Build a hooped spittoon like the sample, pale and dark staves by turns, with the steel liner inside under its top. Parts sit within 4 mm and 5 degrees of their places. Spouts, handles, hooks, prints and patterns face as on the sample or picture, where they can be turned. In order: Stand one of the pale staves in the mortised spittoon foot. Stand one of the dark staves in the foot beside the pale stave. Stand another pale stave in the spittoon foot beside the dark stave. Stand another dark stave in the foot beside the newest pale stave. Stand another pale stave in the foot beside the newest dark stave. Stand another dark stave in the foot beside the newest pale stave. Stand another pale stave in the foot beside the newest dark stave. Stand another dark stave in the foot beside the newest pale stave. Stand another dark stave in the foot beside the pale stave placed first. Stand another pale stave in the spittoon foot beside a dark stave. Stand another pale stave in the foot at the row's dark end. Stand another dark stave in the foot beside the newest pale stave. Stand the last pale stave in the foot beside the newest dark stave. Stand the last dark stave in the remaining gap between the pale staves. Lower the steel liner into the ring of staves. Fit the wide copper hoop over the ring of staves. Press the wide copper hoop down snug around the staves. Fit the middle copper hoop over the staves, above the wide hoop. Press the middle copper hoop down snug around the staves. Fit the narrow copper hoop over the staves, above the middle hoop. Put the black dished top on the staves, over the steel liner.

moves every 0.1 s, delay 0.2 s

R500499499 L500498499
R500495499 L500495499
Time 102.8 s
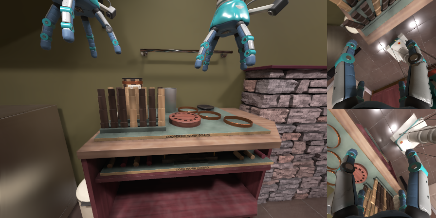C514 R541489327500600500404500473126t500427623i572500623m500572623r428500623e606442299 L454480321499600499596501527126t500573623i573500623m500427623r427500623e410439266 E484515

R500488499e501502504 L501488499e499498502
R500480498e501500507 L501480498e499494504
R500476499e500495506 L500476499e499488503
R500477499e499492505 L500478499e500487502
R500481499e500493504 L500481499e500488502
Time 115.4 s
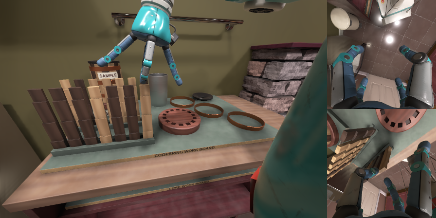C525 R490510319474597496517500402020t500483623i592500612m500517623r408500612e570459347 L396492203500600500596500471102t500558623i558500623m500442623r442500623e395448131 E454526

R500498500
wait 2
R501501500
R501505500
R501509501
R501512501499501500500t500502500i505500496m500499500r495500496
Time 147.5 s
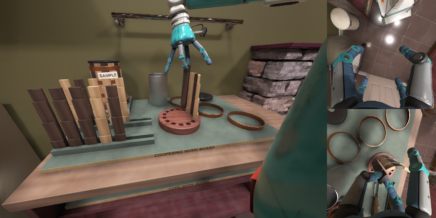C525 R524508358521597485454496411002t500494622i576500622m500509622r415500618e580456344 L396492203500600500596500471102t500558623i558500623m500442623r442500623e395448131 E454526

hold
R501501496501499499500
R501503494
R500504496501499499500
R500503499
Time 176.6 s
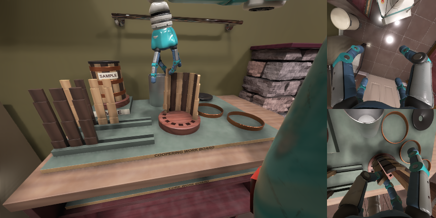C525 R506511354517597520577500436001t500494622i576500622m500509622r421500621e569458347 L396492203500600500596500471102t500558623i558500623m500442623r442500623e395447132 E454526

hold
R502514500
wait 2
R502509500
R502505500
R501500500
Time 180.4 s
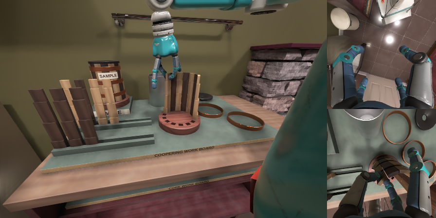C525 R506515354514596522577504436001t500494622i576500622m500508621r423500621e570460347 L396492203500600500596500471102t500558623i558500623m500442623r442500623e395447132 E454526

R502506500t500516489m500477485
R501499500t500506497m500491496
R501499500t500499500m500501500
R501498500t500498500m500502500
R501493499t500497499m500502499
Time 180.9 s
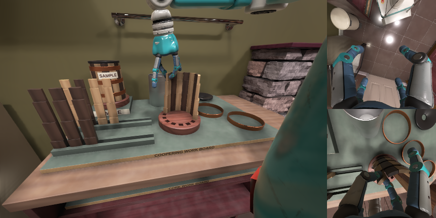C525 R507514354515597521577502436004t500492623i576500622m500510622r423500621e570460347 L396492203500600500596500471102t500558623i558500623m500442623r442500623e395447131 E454526

R500486499500499500500t500497499m500503499
R498477498500497500500t500493500i510500495m500506501r491500495
R495472496500494500500i512500493r489500493
R490476491500486500500i511500493r489500493
R484484486500478500500i510500493m500502501r491500493e489491500
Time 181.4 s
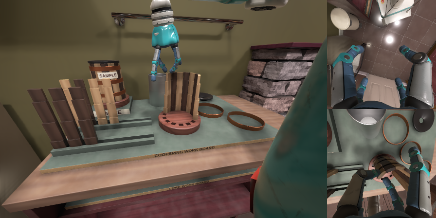C525 R506506353514597522580502440017t500485622i583500618m500515622r416500618e570457347 L396492203500600500596500471102t500558623i558500623m500442623r442500623e395447131 E454526

R477492481500469499500i509500493r491500493e484496502
R471497477500462500500i507500494e480502503
R469501475500459500500i505500496e480504503
R469502474500458500500r498500498
R468503474500457500500
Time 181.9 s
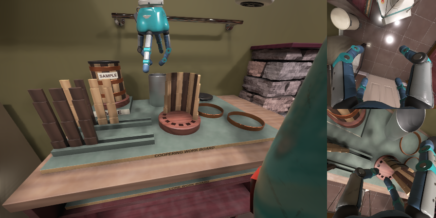C525 R492502343500597526600501495020t500483623i595500609m500517623r405500610e561455348 L396492203500600500596500471102t500558623i558500623m500442623r442500623e395447131 E454526

R468503474500457500500
R468504474500457500500
R468503475500457501500
R469503475500458501500
R468503475500457500500
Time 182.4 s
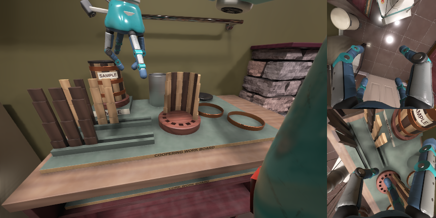C525 R474505329482597518573501568020t500483623i597500608m500517623r404500608e549459348 L396492203500600500596500471102t500558623i558500623m500442623r442500623e395447131 E454526

R468503475500457500500
R468503476500458501500e473505495
R473504480501464501500e476506495
R478504484501470501500e479508495
R485504489500479500500
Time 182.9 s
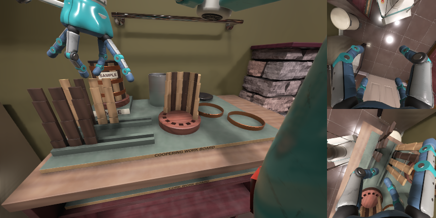C525 R456507317474597501506500600020t500483623i597500608m500517623r404500608e534463346 L396492203500600500596500471102t500558623i558500623m500442623r442500623e395447131 E454526

R491503493500487500500
R496500496500493500500
hold
R501499500
hold
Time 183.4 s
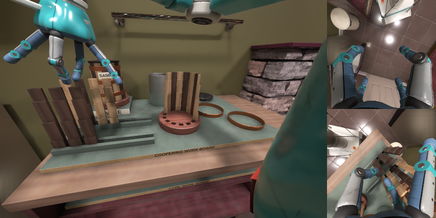C525 R451509313475597495482500598020t500483623i597500608m500517623r404500608e529466345 L396492203500600500596500471102t500558623i558500623m500442623r442500623e395447131 E454526

hold
R500502500
R500506500
R500511500
R501513499t500503500m500496500
R501512499501500501500t500504500
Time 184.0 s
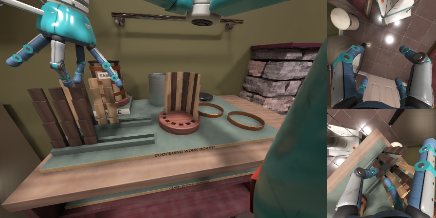C525 R451512313475597495483500598020t500483623i597500608m500517623r404500608e529467345 L396492203500600500596500471102t500558623i558500623m500442623r442500623e395447131 E454526

R501508500m500495500
R501504500t500504500m500495500
Rt500504500m500495500
Rt500504500m500495500
Rt500504500m500495500
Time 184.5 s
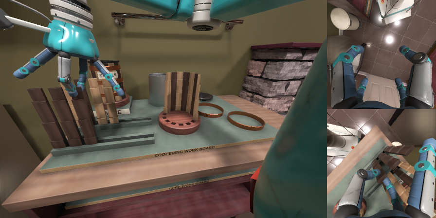C525 R451516314474597496483499598008t500489623i597500608m500511623r404500608e530470346 L396492203500600500596500471102t500558623i558500623m500442623r442500623e395447131 E454526

Rt500501500m500498499
R500497499t500508495i498500501m500486491r502500502
R500493499t500516488i496500504m500475481r504500503
R501487500t500521484i495500504m500470475r505500504
R503480502500503500500i495500504m500471476r505500504
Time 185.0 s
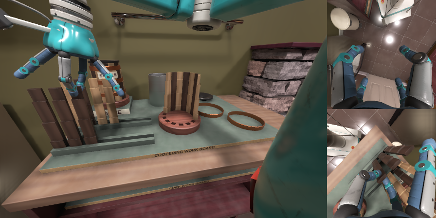C525 R451515313474597496483499598003t500491622i594500610m500508622r405500610e530469345 L396492203500600500596500471102t500558623i558500623m500442623r442500623e395447131 E454526

R507476504500507500500t500520486i495500504r505500504
R514479507500514499500i495500504r505500504
R521485512500522499500i494500504r506500504
R528491518500531500500i494500504r506500504
R533496521500537500500i495500503r506500503
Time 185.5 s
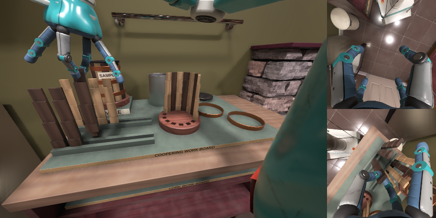C525 R457506317475597501503500600002t500492622i587500616m500507622r413500616e535463347 L396492203500600500596500471102t500558623i558500623m500442623r442500623e395447131 E454526

R536498523500541499500i495500503r506500503
R536499523500541499500i496500502r506500503
R536499523500541500500i496500502
R537499523500542500500i497500502r504500502
R537499524500542499500i497500502r503500502e527491499
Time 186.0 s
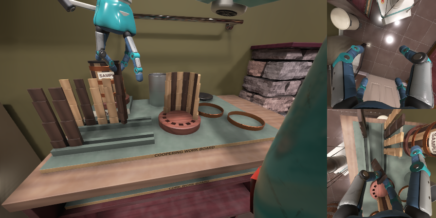C525 R476505329482597518569500572002t500492622i580500620m500507622r421500620e551459348 L396492203500600500596500471102t500558623i558500623m500442623r442500623e395447131 E454526

R536500523500541499500
R534500523500540499500i500500499
R533501522500538499500
R528502519500532500500i500500499r501500500
R521503514500524500500i498500501
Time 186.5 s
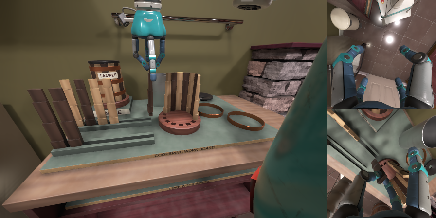C525 R495506342500597525600499504002t500492622i578500621m500507622r424500622e565457347 L396492203500600500596500471102t500558623i558500623m500442623r442500623e395447131 E454526

R515503509500517500500
R509502506501511500500
R505500502501505500500
R502499500
hold
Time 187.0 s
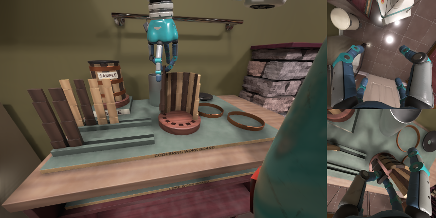C525 R503508347507597525597499475002t500492622i576500622m500507622r425500622e570457346 L396492203500600500596500471102t500558623i558500623m500442623r442500623e395447131 E454526

hold
hold
hold
hold
R501500503500501499500
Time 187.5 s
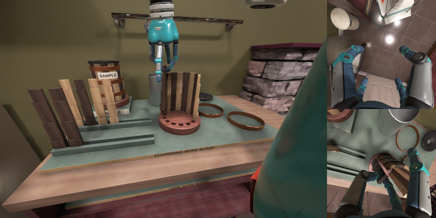C525 R503508347507597525597499476002t500492622i576500622m500507622r425500622e570457346 L396492203500600500596500471102t500558623i558500623m500442623r442500623e395447131 E454526

R502501505500501498500
R502502504
R501502501
R500503499
R500504499
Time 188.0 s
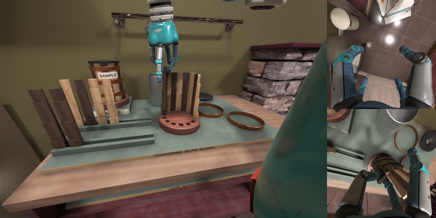C525 R504509348509597525597498475002t500492622i576500622m500507622r425500622e570457347 L396492203500600500596500471102t500558623i558500623m500442623r442500623e395447131 E454526

R501506499
R501506499
R501506499
hold
hold
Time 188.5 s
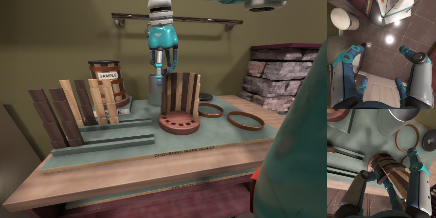C525 R503511348508596525597498475001t500492621i576500622m500507622r425500622e569458347 L396492203500600500596500471102t500558623i558500623m500442623r442500623e395447131 E454526

R501508501
R501511501
R501515501
R501519501
R502522501
R502518501
R503518500
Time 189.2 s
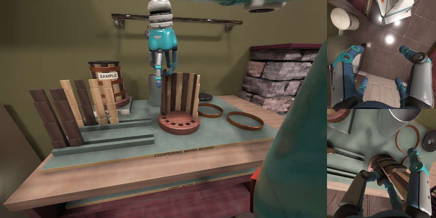C525 R503513349508596526597499475001t500493621i576500622m500508621r425500622e569459348 L396492203500600500596500471102t500558623i558500623m500442623r442500623e395447132 E454526

hold
hold
hold
R503513501t500513492m500476485
R503508501t500505498m500491496
R502504501t500499500m500501500
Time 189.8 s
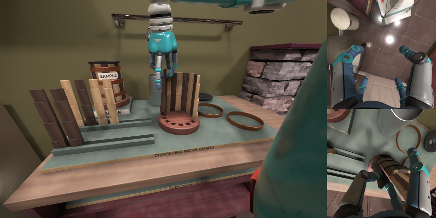C525 R503513349507596526597499475001t500494620i576500622m500509621r425500622e569460348 L396492203500600500596500471102t500558623i558500623m500442623r442500623e395447132 E454526

R501500501t500498500m500502500
R501499500
R501498500
R501495499500500501500
R500490499
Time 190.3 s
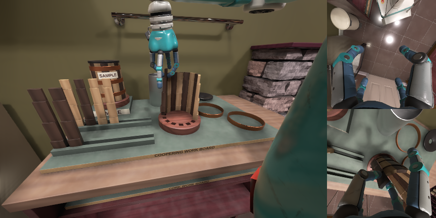C525 R504513349509596525597498475007t500491620i576500622m500512622r425500622e570459347 L396492203500600500596500471102t500558623i558500623m500442623r442500623e395447131 E454526

R500483499500500502500m500499499
R501478499501500502500t500500499m500498499e505488497
R502480499501500502500
R501486499
hold
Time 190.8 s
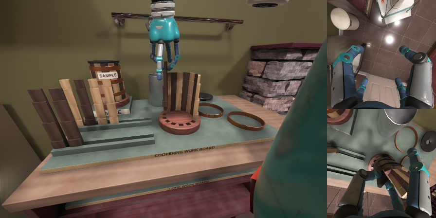C525 R504505348506596526597501475007t500491620i576500622m500511621r425500622e571455346 L396492203500600500596500471102t500558623i558500623m500442623r442500623e395447131 E454526

R500497500t500501500
hold
Rt500502499i519500488m500492496r481500488
Rt500510494i515500491m500481488r485500491
Rt500516489i506500497m500473480r493500497
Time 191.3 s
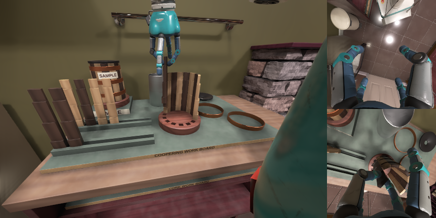C525 R504503348505597525597501475006t500491620i580500620m500510621r421500620e571455346 L396492203500600500596500471102t500558623i558500623m500442623r442500623e395447131 E454526

Ri495500503m500476482r503500502
R501499499t500517489i494500504r506500504
Ri495500503m500477483r505500503
R501501500i495500503r506500503
R501505500i495500503r506500503
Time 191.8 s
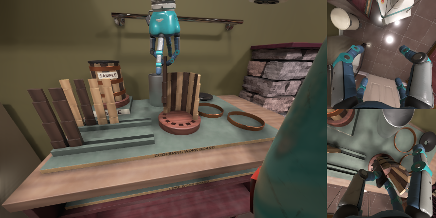C525 R504503348505597526597501475002t500492620i584500618m500508620r416500618e572455346 L396492203500600500596500471102t500558623i558500623m500442623r442500623e395447131 E454526

R501509500
R502511499m500476482r504500502
R502510499499501499500
R501509500
R501507500
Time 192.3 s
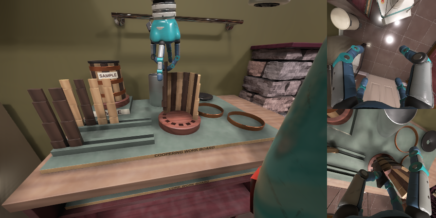C525 R504508348506597525597500474002t500492620i579500621m500508620r423500621e572456346 L396492203500600500596500471102t500558623i558500623m500442623r442500623e395447131 E454526

hold
hold
hold
R500500499501500501500
R499502500501501502500
R500503500
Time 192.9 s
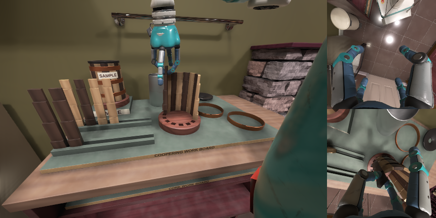C525 R504510348507597525596500474002t500492620i579500621m500508620r424500621e572457346 L396492203500600500596500471102t500558623i558500623m500442623r442500623e395447131 E454526

R500503500500501501500
R501504499
R501505499
R501506500
R500507499
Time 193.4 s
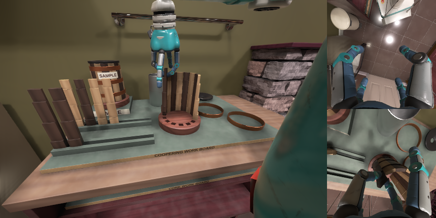C525 R504513348505597525596502472002t500492620i579500621m500508620r424500621e572458346 L396492203500600500596500471102t500558623i558500623m500442623r442500623e395447131 E454526

hold
hold
hold
R501507500t500516488i499500500m500477483r501500500
R501511500
R501514500
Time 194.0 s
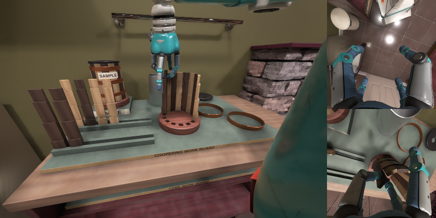C525 R504514349505596526596503472002t500493620i579500621m500508620r424500621e572459347 L396492203500600500596500471102t500558623i558500623m500442623r442500623e395447131 E454526

R501517500i498500501
R502518501t500514491m500475481
R502518501
R502515500
hold
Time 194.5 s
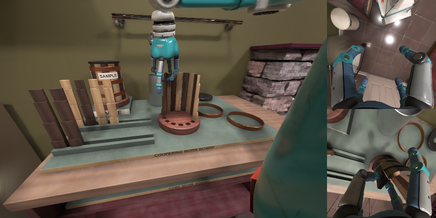C525 R504517349504596527596503472001t500493619i576500622m500508620r425500622e572461347 L396492203500600500596500471102t500558623i558500623m500442623r442500623e395447131 E454526

hold
hold
R502505500t500507496m500486492
R502499499t500500501m500499500
R501499500t500499499m500501500
R501498500t500499499m500501500
